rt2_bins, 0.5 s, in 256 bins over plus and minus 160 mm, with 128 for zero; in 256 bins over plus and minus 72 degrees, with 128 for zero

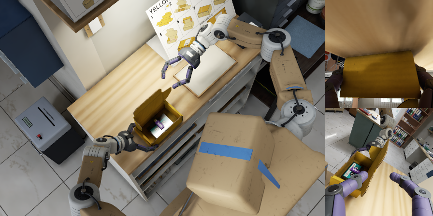R 479 -183 190, 0 94 -34, 87 17 47, 40, tips 0 -28 146, 0 28 147. L 430 3 22, -16 -77 -62, 98 -20 0, 103, tips 0 62 146, 0 -58 147. Base. Camera -8 224 1347, 33 -24 -91, -69 -72 -6

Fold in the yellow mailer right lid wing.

0 116 172 126 128 125 129 181 128 133 128 128 123 128 128 128 128 128 128 128 80 128 112 127 128 149 125 128 128 128
